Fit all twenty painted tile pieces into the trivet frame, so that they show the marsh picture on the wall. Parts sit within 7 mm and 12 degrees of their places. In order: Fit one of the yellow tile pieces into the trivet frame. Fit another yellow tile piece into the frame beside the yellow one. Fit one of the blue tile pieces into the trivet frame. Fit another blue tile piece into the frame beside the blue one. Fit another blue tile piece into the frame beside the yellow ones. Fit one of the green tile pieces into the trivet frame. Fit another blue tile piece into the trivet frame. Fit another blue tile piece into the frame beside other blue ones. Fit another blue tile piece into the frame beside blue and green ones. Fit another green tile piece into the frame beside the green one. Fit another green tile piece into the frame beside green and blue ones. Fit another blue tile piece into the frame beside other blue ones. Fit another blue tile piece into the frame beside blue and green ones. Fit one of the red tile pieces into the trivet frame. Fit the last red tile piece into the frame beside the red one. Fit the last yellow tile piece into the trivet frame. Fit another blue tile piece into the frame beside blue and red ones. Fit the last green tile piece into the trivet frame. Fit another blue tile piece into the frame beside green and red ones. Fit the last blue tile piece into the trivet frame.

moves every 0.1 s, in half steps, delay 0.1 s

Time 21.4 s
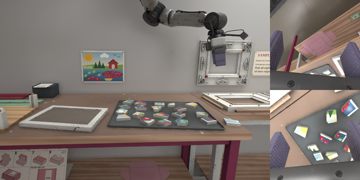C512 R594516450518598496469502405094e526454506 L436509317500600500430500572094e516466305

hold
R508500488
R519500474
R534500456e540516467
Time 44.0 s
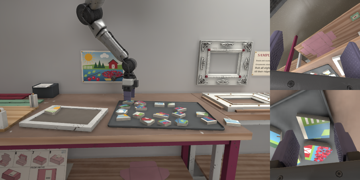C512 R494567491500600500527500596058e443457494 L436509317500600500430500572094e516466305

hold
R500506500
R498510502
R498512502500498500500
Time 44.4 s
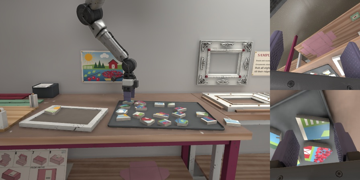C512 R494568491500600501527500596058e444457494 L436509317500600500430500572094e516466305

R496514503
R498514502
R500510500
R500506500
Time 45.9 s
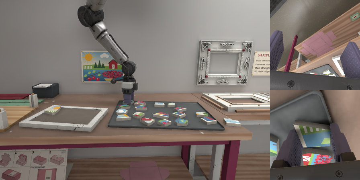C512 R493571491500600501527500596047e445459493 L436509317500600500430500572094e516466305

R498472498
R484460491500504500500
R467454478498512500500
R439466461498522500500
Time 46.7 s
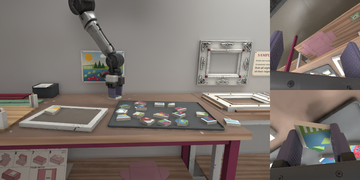C512 R473561478500600500553500585047e434446493 L436509317500600500430500572094e516466305

R399500433500546500500
R399500433498546500500
R399500433498548500500
R401500433500548500500
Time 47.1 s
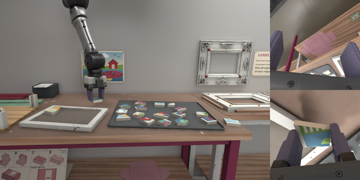C512 R451561463500600500579500561047e428442489 L436509317500600500430500572094e516466305

R400500431500546500500
R401500433500546500500e469500459
R401500434500548500500e471502457
R401500434500548500500e478506462
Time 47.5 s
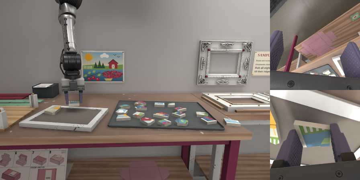C512 R429561448500600500595500530047e422441482 L436509317500600500430500572094e516466305

R408500439500546500500e479510459
R424502448500542500500e484514462
R438506457500536500500
R462514475500526500500
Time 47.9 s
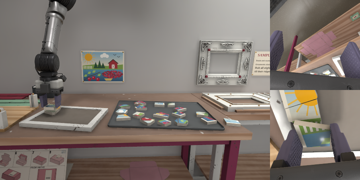C512 R410562435500600500600500496047e417443474 L436509317500600500430500572094e516466305

R481518488500516500500
R493512495
hold
hold
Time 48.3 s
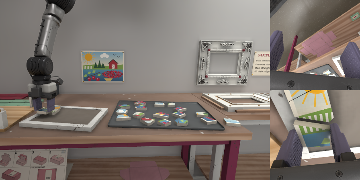C512 R406565432500600500599500486047e417446469 L436509317500600500430500572094e516466305

hold
R500504502
R500510502
R500512500
R500510500
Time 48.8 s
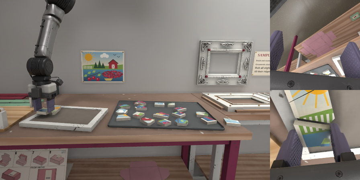C512 R406566432500600500599500486047e417447469 L436509317500600500430500572094e516466305

R500508502
R500508502
hold
R502502500
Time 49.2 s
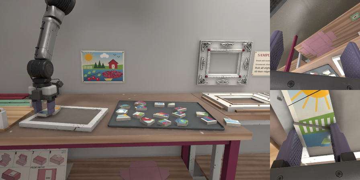C512 R406568432500600500599500486047e417449468 L436509317500600500430500572094e516466305

hold
hold
R500500500500500500505
hold
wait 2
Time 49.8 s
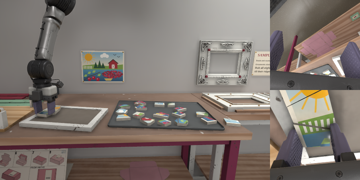C512 R406568432500600500599500487047e417449468 L436509317500600500430500572094e516466305

hold
hold
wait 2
R506486501
R516472501500500500505
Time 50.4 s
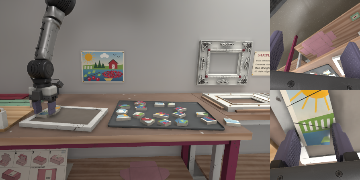C512 R406568432500600500599500487052e417449468 L436509317500600500430500572094e516466305

R542474504500498500500
R571482506500496500500
R600492508500490500500
R616498509500484500500
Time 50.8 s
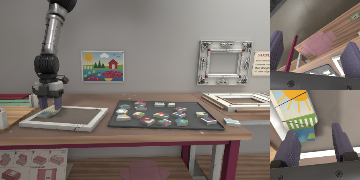C512 R415563433500600500599500488052e418445473 L436509317500600500430500572094e516466305

R624500507500480500500
R626500509500478500500
R626500509500478500500e522528508
R626502509500478500500
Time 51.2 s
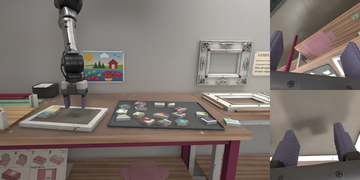C512 R442562435500600500600500502057e423449478 L436509317500600500430500572094e516466305

R626502507500478498500
R626500509500478498500
R626500509500478500500
R629500510500478500500
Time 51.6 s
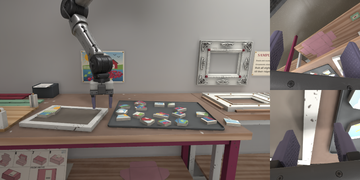C512 R469562437500600500598500519057e430458479 L436509317500600500430500572094e516466305

R628500509500478500500e548558486
R624500509500478500500e551558481
R626500509500476500500
R627500511502476500500
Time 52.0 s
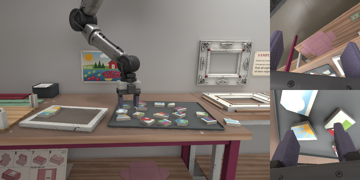C512 R497562439500600500594500535057e441470477 L436509317500600500430500572094e516466305

R626500509502478500500
R626500507500478500500e579554478
R624500509500478500500e583550475
R618502509500478500500e583544475
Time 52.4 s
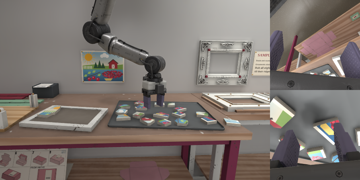C512 R525562442500600500586500551057e458483473 L436509317500600500430500572094e516466305

R602506508500480500500
R581512506500484500500
R550520504502488498500
R523524501502492498500
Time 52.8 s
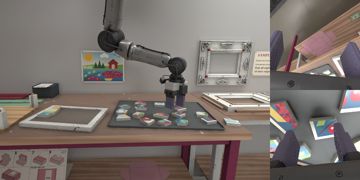C512 R548564444499600500578501563057e475491468 L436509317500600500430500572094e516466305

R504516501
hold
R500500500500500500500
hold
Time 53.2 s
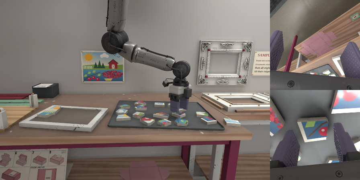C512 R551567444500600500575500566057e478492467 L436509317500600500430500572094e516466305

R500502500
R498506500
R498510500
R498512500
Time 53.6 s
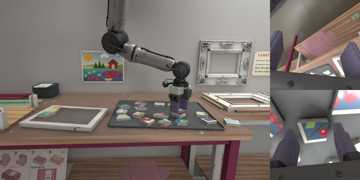C512 R551568444500600500575500566057e478492466 L436509317500600500430500572094e516466305

R498514500
R500512500
R500510500
R500506502
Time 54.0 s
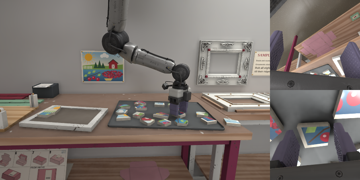C512 R550571444500600500575500566057e478492466 L436509317500600500430500572094e516466305

hold
R500500500
R500500498500500500487
hold
R500500500
hold
